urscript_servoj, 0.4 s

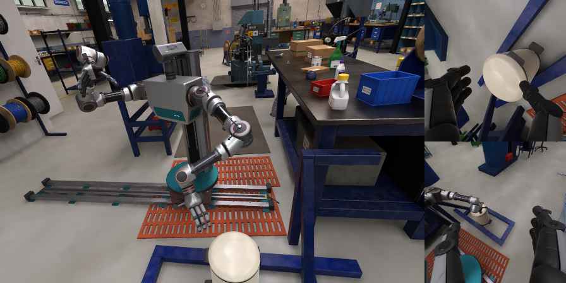R joints 87 24 -34 122 87 -90 122, 507 -18 1115, 35 75 -56, 89 -45 -4, 126, tips 0 -75 145, 23 74 147, 0 74 147, -23 74 147. L joints 60 64 -84 97 -145 80 -76, 537 519 532, 29 54 -79, -43 -66 -62, 90, tips 0 55 145, 23 -52 147, 0 -52 147, -23 -52 147. Torso joints 444. Base. Camera 1020 974 1327, -71 -51 -49, -55 83 -8
servoj([1.5205, 0.4273, -0.6019, 2.1222, 1.5259, -1.5623, 2.1354]) # right
rq_move(0) # right
set_thumb([0.000, -0.075, 0.145]) # right
set_index([0.023, 0.074, 0.147]) # right
set_middle([0.000, 0.074, 0.147]) # right
set_ring([-0.023, 0.074, 0.147]) # right
servoj([1.0462, 1.1128, -1.4625, 1.6977, -2.5267, 1.3905, -1.3343]) # left
rq_move(74) # left
set_thumb([0.000, 0.055, 0.145]) # left
set_index([0.023, -0.052, 0.147]) # left
set_middle([0.000, -0.052, 0.147]) # left
set_ring([-0.023, -0.052, 0.147]) # left
set_torso([0.444])
set_base([0.000, 0.000, 0.0000])

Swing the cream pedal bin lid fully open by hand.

servoj([1.5193, 0.4275, -0.6015, 2.1224, 1.5256, -1.5612, 2.1347]) # right
servoj([1.0366, 1.0731, -1.4698, 1.6522, -2.5347, 1.3843, -1.3523]) # left
set_index([0.023, -0.053, 0.147]) # left
set_middle([0.000, -0.053, 0.147]) # left
set_ring([-0.023, -0.053, 0.147]) # left
set_base([0.000, 0.000, -0.0001])
